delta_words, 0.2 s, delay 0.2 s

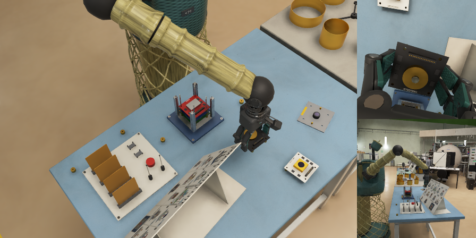R 156 1031 630, 0 100 -1, -80 0 -61, 83. Base. Camera 2056, -7 82 57, 100 8 0

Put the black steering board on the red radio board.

R left 76 up 38 away 92 ccw 1 close 10 B500500500
